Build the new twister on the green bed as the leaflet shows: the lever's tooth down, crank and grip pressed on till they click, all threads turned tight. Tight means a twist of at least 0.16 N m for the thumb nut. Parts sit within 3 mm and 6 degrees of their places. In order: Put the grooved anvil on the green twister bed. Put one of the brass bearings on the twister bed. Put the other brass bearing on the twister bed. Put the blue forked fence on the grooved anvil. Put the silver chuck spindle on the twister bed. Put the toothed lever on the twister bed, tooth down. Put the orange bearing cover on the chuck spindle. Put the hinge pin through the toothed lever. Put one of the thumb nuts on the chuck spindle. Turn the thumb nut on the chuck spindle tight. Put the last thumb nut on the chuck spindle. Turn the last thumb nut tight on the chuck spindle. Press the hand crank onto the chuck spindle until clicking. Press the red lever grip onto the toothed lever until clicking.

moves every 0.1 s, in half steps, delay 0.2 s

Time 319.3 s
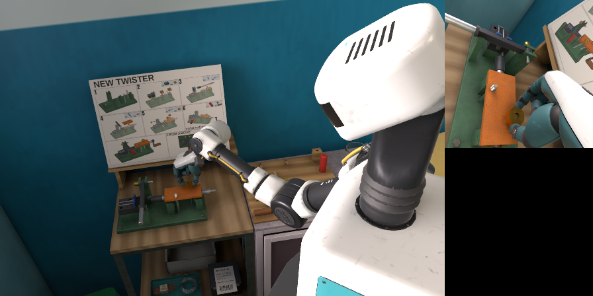C536 R460700479500600499407500536010t508529623i515564625m506545563r490543556l478542551e536667415

R503494497500534500500
R500496497500496500500t515529489
hold
Rt517529489
R502496496
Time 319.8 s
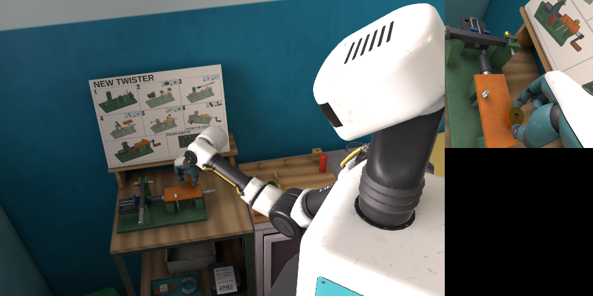C536 R460700479499600499415500552010t508529623i518563625m506545563r490543556l478542551e535669411

hold
Rt513524491i501478491
Rt505510498i500492498
Rt500499500i501501500
Rt501498500i502503500
Rt501496500i501504500
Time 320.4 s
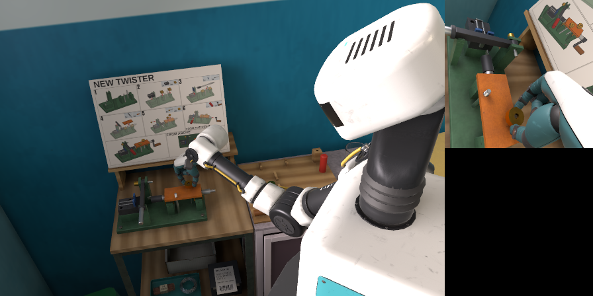C536 R460700479500600499414500550012t508528623i517564625m506545563r490543556l478542551e535669412

Rt504492500i500508500m500499505r500500503l500500502
Rt504494501i498508501m500499506r500498506l501498505
Rt504497501i498504501m500500507r500499504l500499503
Rt503500501i498500500m500500506r500498505l501498505
Rm500500505r500499504
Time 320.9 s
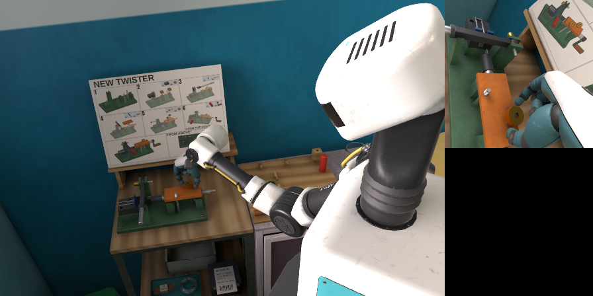C536 R460700479500600499414500551023t512520624i516574626m506544568r490542560l478540554e535669412

Rr500498503
Rm500500502r500500502l500500502
Rr500500502
hold
R500490497t501497500i500503500
R502474496
R505458496
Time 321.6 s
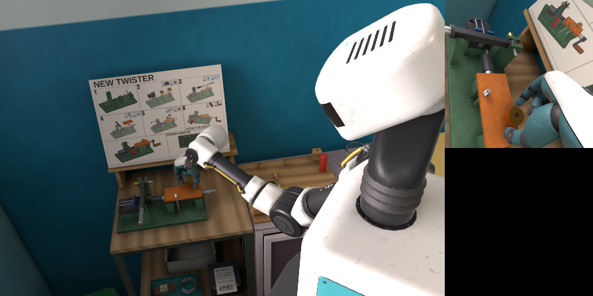C536 R460700479500600499414500551022t514521625i515573625m506543574r490540566l478539559e535669412

R510450499500504500500
R532456506498512501500
R566472517498526501500
R596490524496536501500
R613500528496542501500
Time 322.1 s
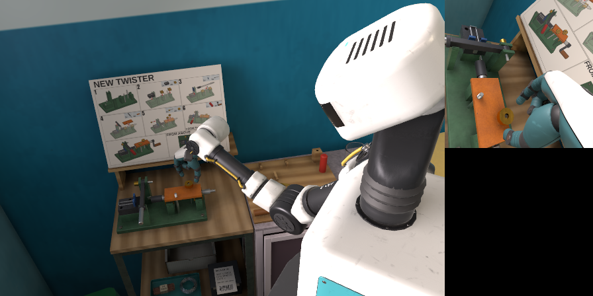C536 R464691480499600499417500556026t515518625i515576625m506544574r490541566l478539559e539669415

R620508530497544503500
R621512529498544501500
R617514527499544498500
R617516527500544497500
R617520527500544497500
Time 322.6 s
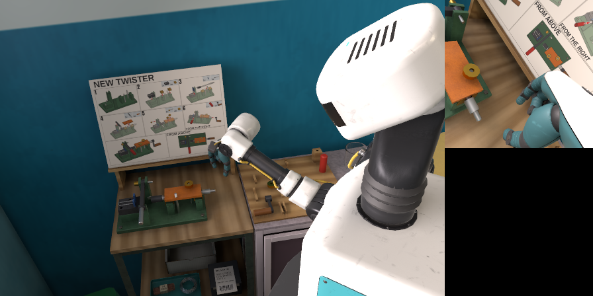C536 R489693487497600497439500579026t515518625i515576625m506544574r490541566l478539559e561672418

R617522527502542496500
R613528526502540496500
R602534522503536495500
R580542515502528496500
R546550507500518497500
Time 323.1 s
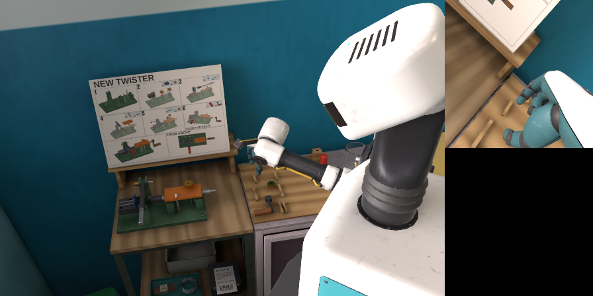C536 R518699495498600499471501596026t515518625i515576625m506544574r490541566l478539559e589666423

R517546501
R500526497502502499500
hold
hold
R500496500
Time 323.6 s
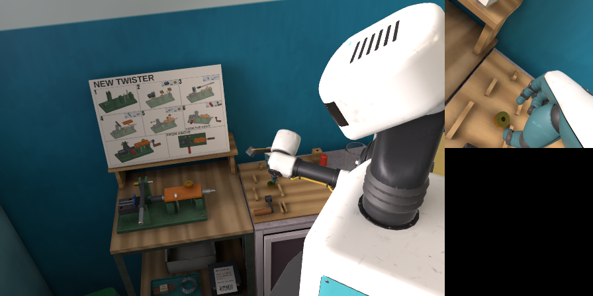C536 R529709497500600500485500599026t515518625i515576625m506544574r490541566l478539559e596665420

R500500500
R498518501
R498540501
R498552501498498501500
R500550500
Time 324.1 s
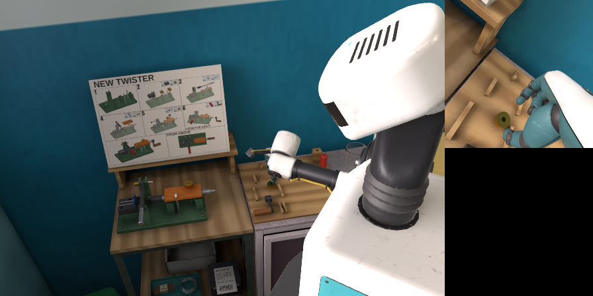C536 R529712497500600500485500599026t515518625i515576625m506544574r490541566l478539559e594667419

R502532499500500500500
hold
hold
hold
hold
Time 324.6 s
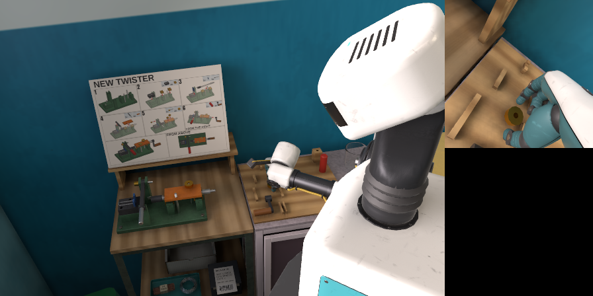C536 R530721497500600499485501599026t515518625i515576625m506544574r490540566l478539559e591670416

hold
R497498500
hold
R497496500
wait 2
Rt500507500i500495500
hold
Rt500506500i500495500
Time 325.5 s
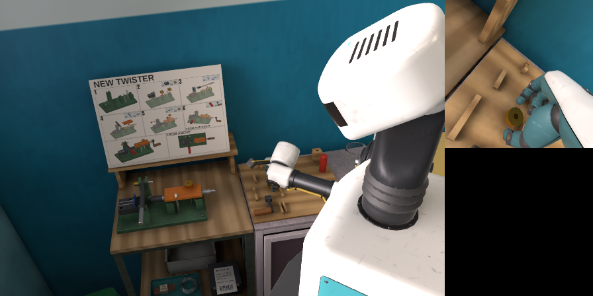C536 R529721498500600499485501599026t515518625i515576625m506544574r490540566l478539559e591670416

Rt500505500i500495500
Rt500505500i500495500
Rt500505500i500495500
Rt500501500i500495500
Rt500504499i500496499
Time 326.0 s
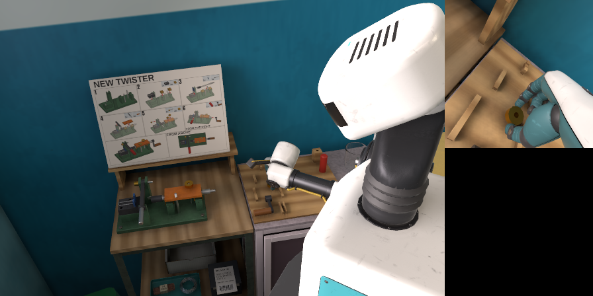C536 R529721498500600499485501599014t515527625i515568626m506544574r490540566l478539559e591670416

R499498498t500509498i501492498m500500498r500500498l500500498
Rt501513496i502489496m500500497r500500497l501500497
Rm500500497
Rt501513496i502489497m500500497r500500497l501501497
Ri501488497m500500497r500500497
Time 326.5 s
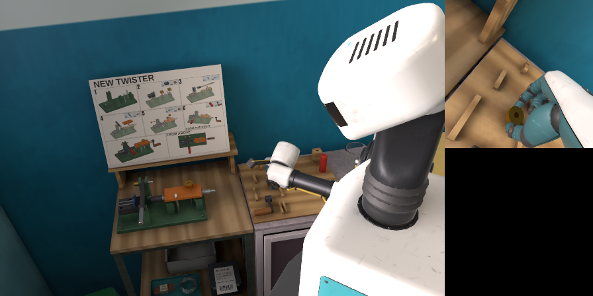C536 R529721498500600499485501599011t515528624i516566625m507544572r490540564l479539557e591670416

Rm500500497l500500498
Rm500500497r500500497l500500498
R499494498
R499480498t500511497m500500497r500501497l500501498
R497464497
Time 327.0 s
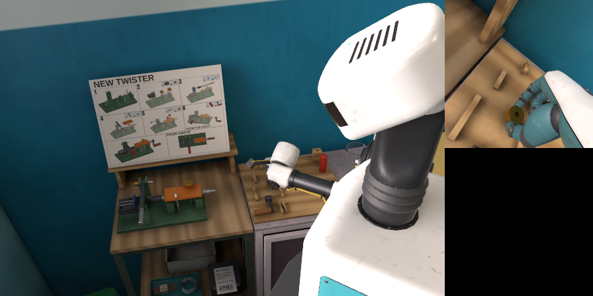C536 R529721498500600499485501599011t516529624i515567625m507544568r490540560l479540554e591670416

R486450493500496500500m500500497r500501498l500501498
R469444490500490500500
R437442480500478500500
R408444469500466500500m500501499r499501499l500501499
R386450459497458500500
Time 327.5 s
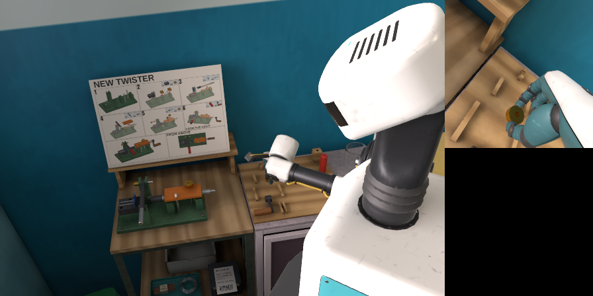C536 R526711497500600500480500598011t515529624i515566625m507544564r490541557l478541551e590668419

R378452458497456500500
R374456457500454500500
R375458455501452502500
R375460452501452502500
R375460452498452501500
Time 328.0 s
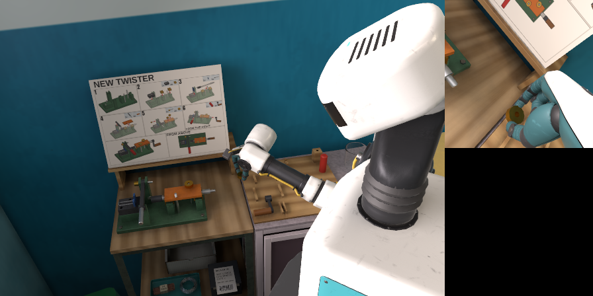C536 R497700487500600499447501585011t515529624i515566625m507545563r490542556l478542551e565675415

R376464450500452500500
R377466448501452502500
R383476449501454502500
R388484452501456502500
R413502459500466500500
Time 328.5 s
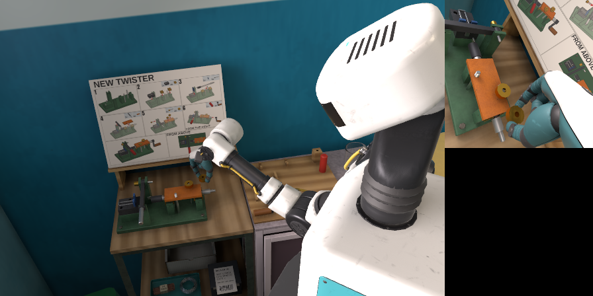C536 R470693477501600499420501560011t515529624i515566625m507545563r490542556l478542551e542673412

R439518471500476500500
R471520483
R491508492501496502500
hold
hold
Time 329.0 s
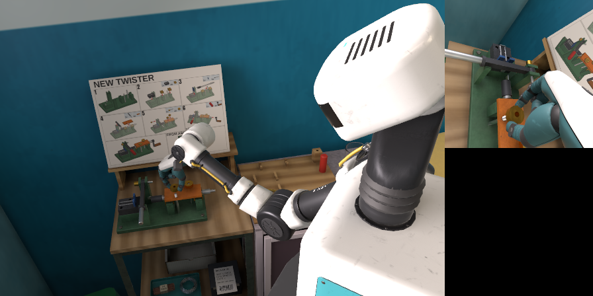C536 R450695469501600499407501537011t515529624i515566625m507545563r490542556l478542551e527667408

hold
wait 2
R500498497
R502502496
R502506496
R502506496
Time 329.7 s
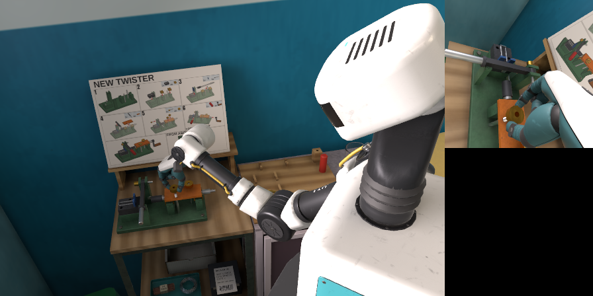C536 R450695469501600499407501537011t515529624i515566625m507545563r490542556l478542551e527667408

R502504496
R502504496
R500504497
R500504497
R500502497
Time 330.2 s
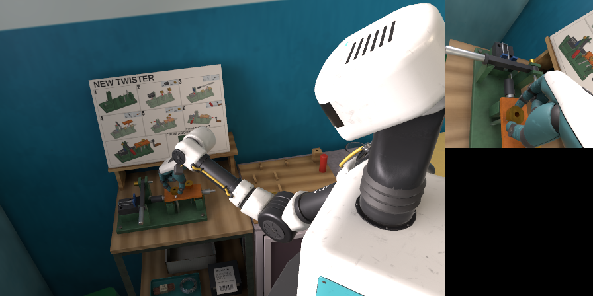C536 R450697468501600499407501537011t515529624i515566625m507545563r490542556l478542551e528668407

R500502497
R500502497
R500502497
R500502497
R500500497
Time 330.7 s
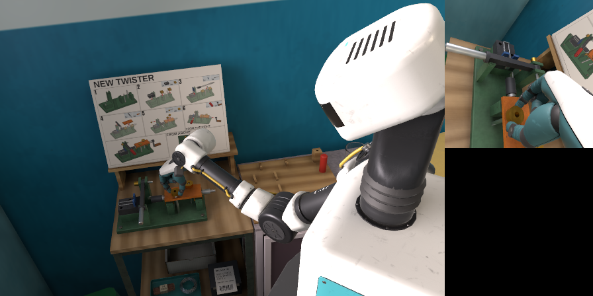C536 R450699468501600499407501537012t515529624i515566625m507545563r490542556l478542551e528668407

hold
R500496497
Rt499512497i502488497r500501500
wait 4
Rt500506499i501494499
Rt501500500i500499500
Rt500498500i500502500
Rt500496500i500504500
Rt500496500i500504500
Rt500496500m500500501
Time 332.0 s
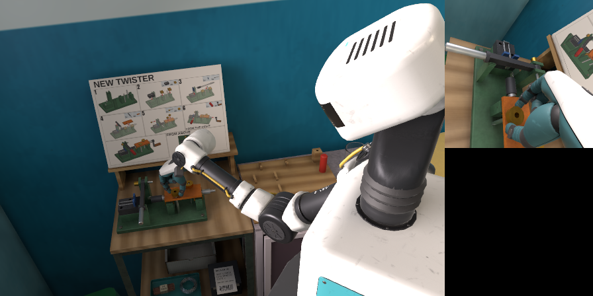C536 R450699468501600499407501537016t515526624i515568625m507545563r490543556l478542550e528668407

Rm500499505r500500503l500499501
Ri500501500m500500506r500499504l501498505
Rm500500506r500498507l501497505
Rm499500506l501498506
R506496495m499500502r500500503l500500503
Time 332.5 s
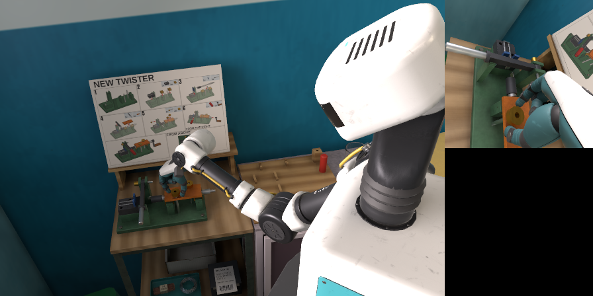C536 R450699468501600499407501537021t515522624i515571625m507544568r490542559l478540553e528668407

R515498492m500500502r500500502l500500503
R520498496501498502500m500500502r500500502
R518496505
R521498511r500499501
R523498511m500500501r500499501
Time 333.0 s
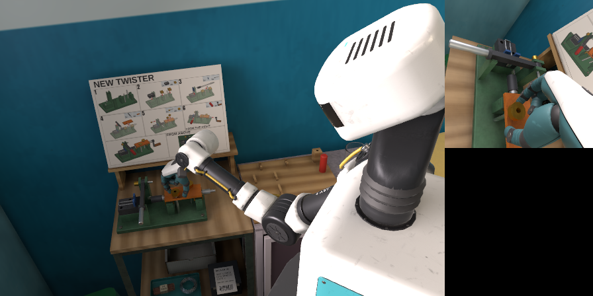C536 R453699468500600500407500536023t515522624i515576626m506544573r490541565l478539559e531670407

R527498503i500494499
R527498495i501493499
R524498484i501492499
R520496477499500498500i501491499
R512496471i502491499
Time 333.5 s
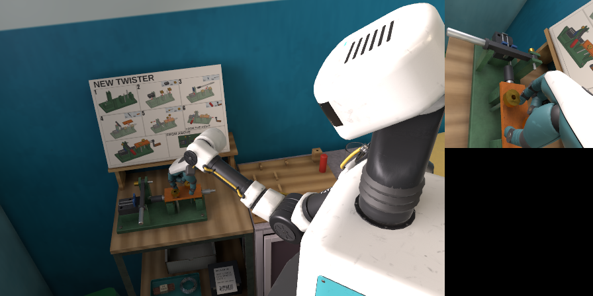C536 R458699470500600500407500536023t515522624i514576626m506544574r490540566l478539559e535671408

R503498468i502491499
R494498466
R485500471i501500500
R480500477i501503501
R477500486i500505501
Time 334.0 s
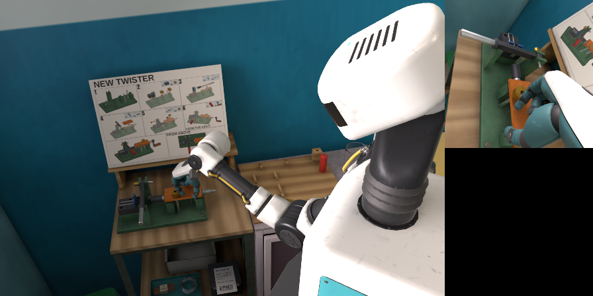C536 R460699464500600500407500537017t515522624i516564624m506544574r490540566l478539559e537674404

R475500493i500507502
R473500500i499509502
R475500508i499511502
R480500517i498512501
R487498522i498511501
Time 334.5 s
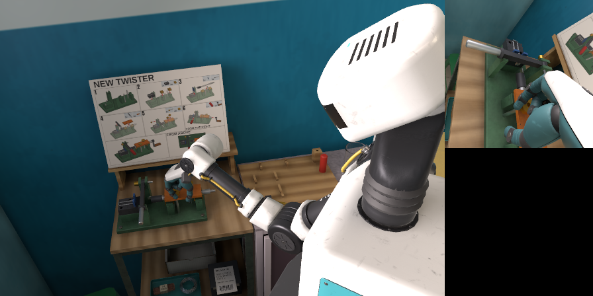C536 R454699463500600500407500536018t515522624i517566625m506544574r490540566l478539559e532672403

R495496528i497509500
R504496526
R510494520i499500500
R516494512i500495500
R519496507i501494500
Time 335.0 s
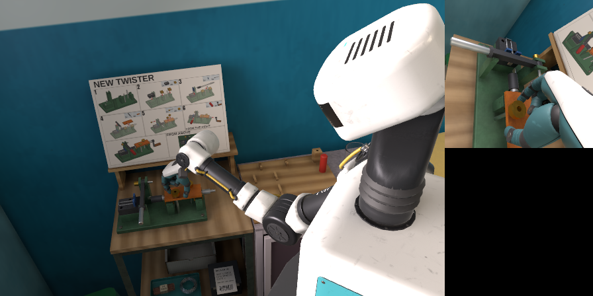C536 R453700468501600499407501536024t515522624i514578626m506544574r490540566l478539559e530670407

R521498500
R523498493i501494500
R522498486i501492499
R521498479i501491499
R513498472i502489499
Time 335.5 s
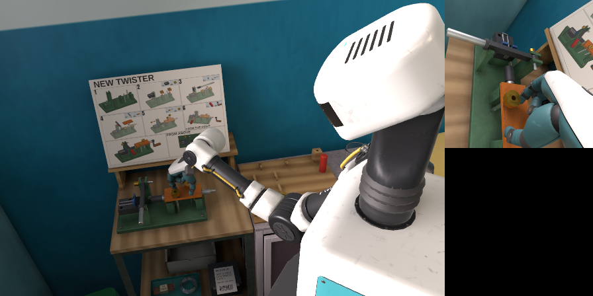C536 R457700470500600500407500536024t515522624i514578626m506544574r490540566l478539559e534671408

R505498466i503489499
R494498463i503491499
R485500465
R484500476i501502500
Ri500505501
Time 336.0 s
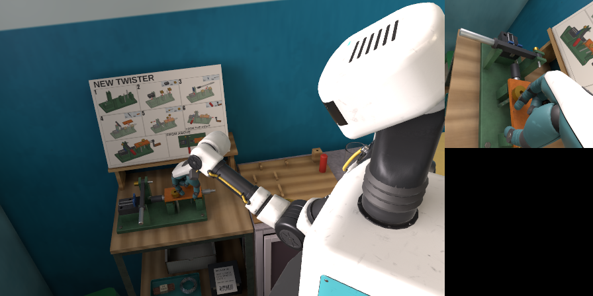C536 R460699465500600500407500537017t515522624i516564624m506544574r490540566l478539559e537674405

Ri499505501
Ri498506501
Ri498508501
R499498498i498509501
R490498498i497509501
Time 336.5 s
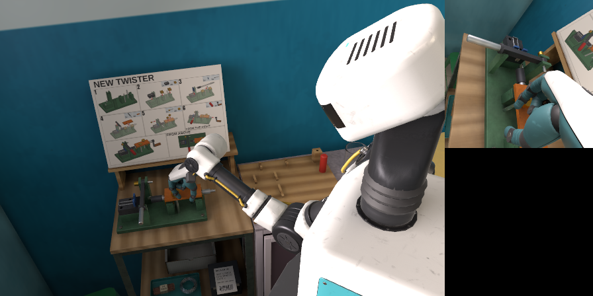C536 R458700462500600499407500536018t515522624i517566625m506544574r490540566l478539559e536674403

R480498499i497510501
R474498501i497511501
R473498508i498513501
R475498517i497514501
R483498523i497512501
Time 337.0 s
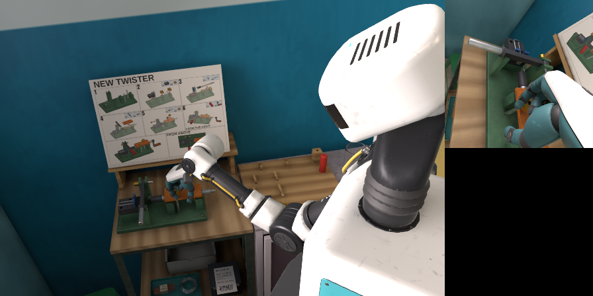C536 R455700462500600499407501536019t515522624i516569625m506544574r490540566l478539559e532673403

R491496526
R500496524
R507494517i501494500
R515494514i502492500
R518496508
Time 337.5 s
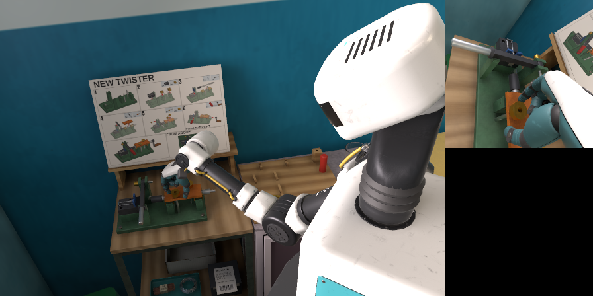C536 R452700468501600499407501536025t515522624i513580626m506544574r490540566l478539559e530670406

R521498506i501495499
R526498499i501494499
R526498490i501492499
R522498483i501491499
R517498474i502490499
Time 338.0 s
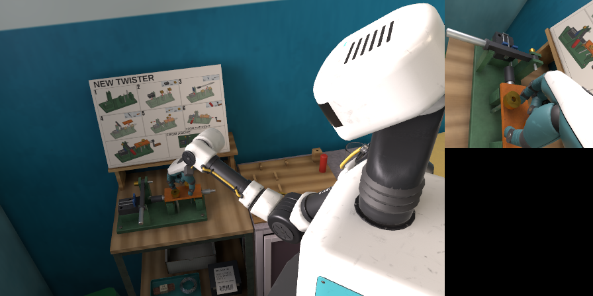C536 R457700470500600500407500536024t515522624i514578626m506544574r490540566l478539559e534671408

R509498468i502489499
R499498463i503490499
R488498465
R483500472
R478500482i500504501
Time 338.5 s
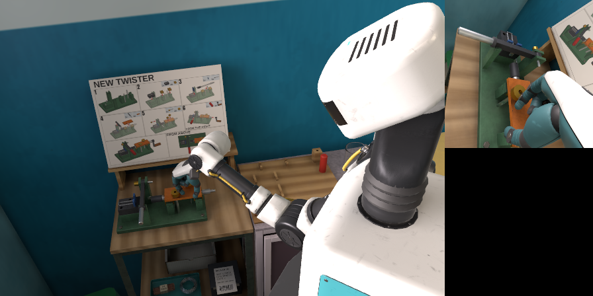C536 R460699465500600500407500537017t515522624i516564624m506544574r490540566l478539559e537674404

R477500489i499506501
R477498499i499506501
R478498506i499509502
R479498513i498510502
R483498520i498511502
